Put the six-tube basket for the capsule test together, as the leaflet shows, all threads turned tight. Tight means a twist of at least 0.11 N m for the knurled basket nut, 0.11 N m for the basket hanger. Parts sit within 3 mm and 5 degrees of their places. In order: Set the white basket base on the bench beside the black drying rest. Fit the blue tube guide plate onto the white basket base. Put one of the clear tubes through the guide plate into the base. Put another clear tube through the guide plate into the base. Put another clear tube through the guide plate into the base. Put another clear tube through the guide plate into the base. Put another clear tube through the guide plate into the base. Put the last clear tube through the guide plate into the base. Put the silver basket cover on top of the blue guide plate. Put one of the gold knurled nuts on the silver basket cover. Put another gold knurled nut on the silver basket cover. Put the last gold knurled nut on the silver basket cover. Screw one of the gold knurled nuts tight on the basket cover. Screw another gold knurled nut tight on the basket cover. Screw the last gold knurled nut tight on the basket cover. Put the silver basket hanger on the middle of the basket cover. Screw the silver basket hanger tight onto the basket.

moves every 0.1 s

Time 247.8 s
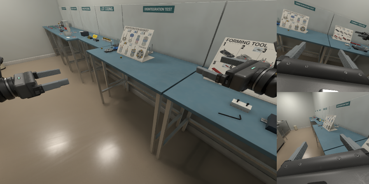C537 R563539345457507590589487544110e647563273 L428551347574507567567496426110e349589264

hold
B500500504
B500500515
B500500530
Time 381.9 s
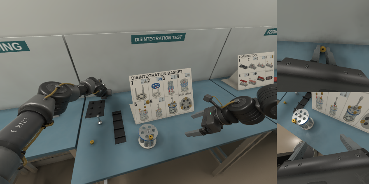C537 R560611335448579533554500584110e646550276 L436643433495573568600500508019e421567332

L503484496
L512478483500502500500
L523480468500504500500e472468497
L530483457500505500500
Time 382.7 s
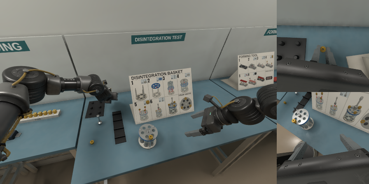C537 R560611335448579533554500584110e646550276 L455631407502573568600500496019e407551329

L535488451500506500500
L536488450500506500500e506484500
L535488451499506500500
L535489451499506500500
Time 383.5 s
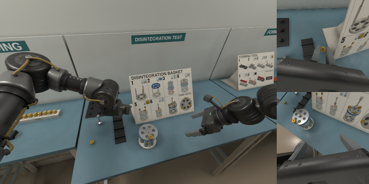C537 R560611335448579533554500584110e646550276 L481621369514573567598500481019e417540330

L536489451500506500500e550477502
L536488451499506501500e560466496
L535489451499506501500e568460489
L533490452500505501500e570459484
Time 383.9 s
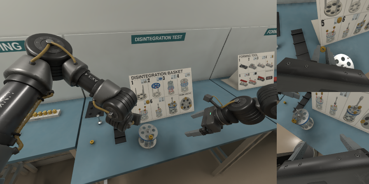C537 R560611335448579533554500584110e646550275 L493617352518573566596500474019e438528329

L530492456500505500500e567466479
L521502469e552480483
L511511484499502500500e532496490
L503512495
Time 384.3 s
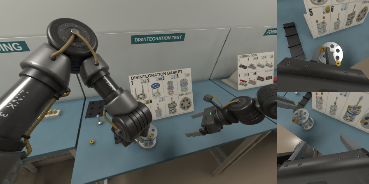C537 R560611335448579533554500584110e645550276 L502617340521573565595500469019e459520323

hold
hold
hold
L501499499
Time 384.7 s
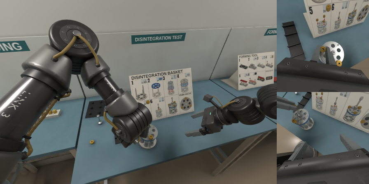C537 R560611335448579533554500584110e646550276 L502618339522573564595500469019e460520323

hold
hold
hold
hold
hold
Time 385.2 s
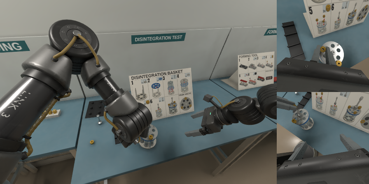C537 R560611335448579533554500584110e646550276 L502618339522573564595500469019e460520323

L501500500
L501502500
L500504500
L499504500
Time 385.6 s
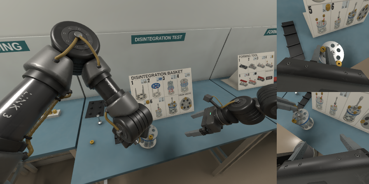C537 R560611335448579533554500584110e646550276 L502619339522573565595500469019e460521323

L500504500
L500505499
L500505499
hold
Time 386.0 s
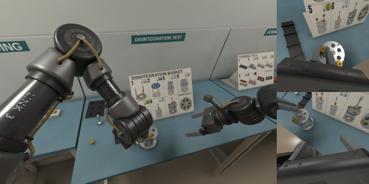C537 R560611335448579533554500584110e646550276 L502620340522573565595500469018e461522324

hold
L500500500500500500500
hold
hold
